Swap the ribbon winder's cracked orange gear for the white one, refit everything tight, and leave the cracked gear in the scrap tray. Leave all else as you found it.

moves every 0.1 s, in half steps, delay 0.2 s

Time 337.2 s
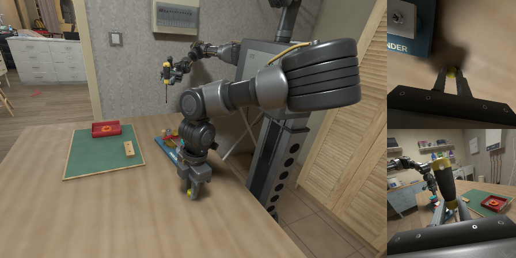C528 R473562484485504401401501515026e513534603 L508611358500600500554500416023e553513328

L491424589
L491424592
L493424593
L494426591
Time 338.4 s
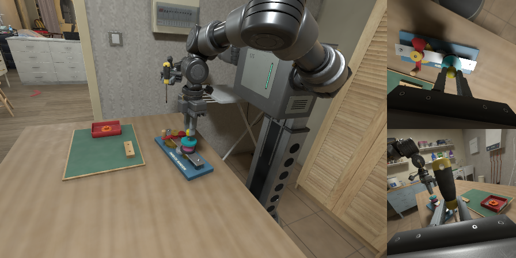C528 R473562484485504401401501515026e513534603 L504585399500600500554500416023e536494352

hold
hold
hold
hold
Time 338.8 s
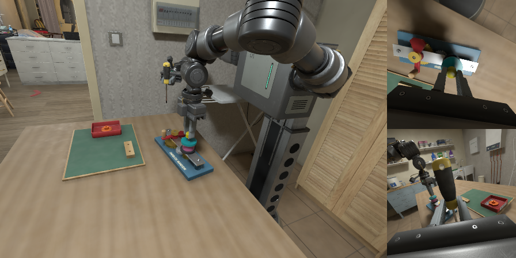C528 R473562484485504401401501515026e513534603 L504586399500600500554500416023e536495352

hold
L501506498
L503514500
L503518500
L500518500
L500518500
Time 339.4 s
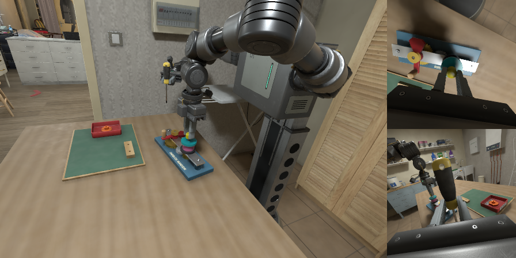C528 R473562484485504401401501515026e513534603 L504588399500600500554500416023e536496351

L500518500
L500522500
L500526500
L500526500
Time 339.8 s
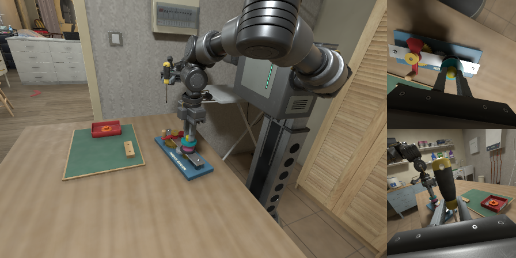C528 R473561484485504401401500515026e513534603 L504589399499600500554500416023e535497351

hold
hold
hold
L500514500
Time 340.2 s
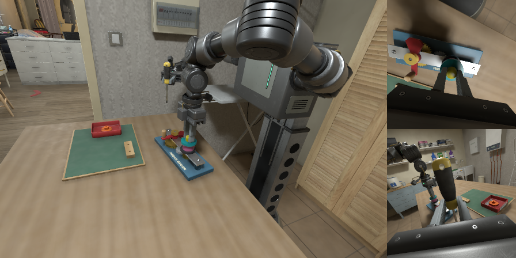C528 R473562484485504401401500515026e513534603 L504590399499600500554500416023e535498351

L500508500
L500500500
L500496500
L500494500
hold
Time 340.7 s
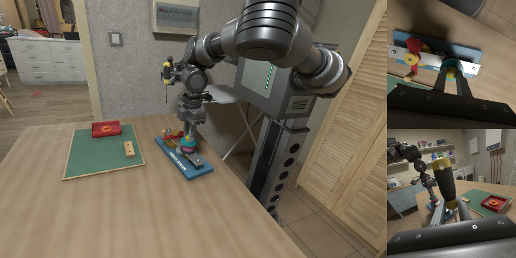C528 R473562484485504401401501515026e513534603 L504590399500600500554500416023e535498351

hold
L500494500500500500519
hold
hold
hold
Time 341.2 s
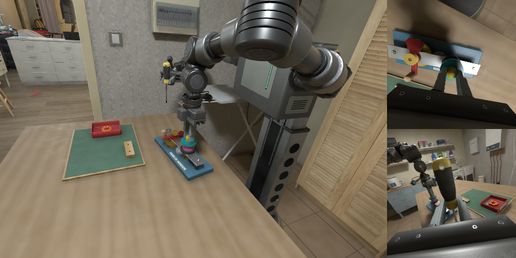C528 R473561484485504401401501515026e513534603 L504590399500600500554500416031e535498351

hold
hold
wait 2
R502508514507502476500 L500484500
R504520530514504449500 L500466500
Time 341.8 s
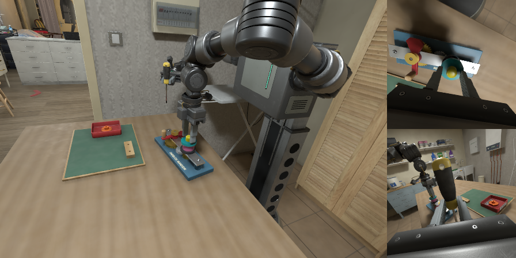C528 R473562484485504401401501515026e513534603 L504589399500600500554500416042e535497351

R504532547521512422500 L500438500e519454504
R505538555527518406500 L503422502e525442506
R506540561529526398500 L502418501e532426513
R506542561530532399500 L501430498e531434515
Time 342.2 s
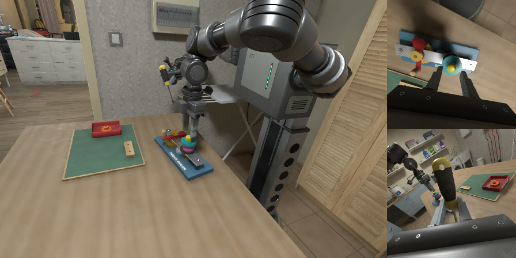C528 R473567491485524404413542524026e520531608 L504579399500600500554500416042e538490352

R505542562531542402500 L500448497
R502542563531548404500 L498464499
R504542564532556407500 L500480500
R504542564533560413500
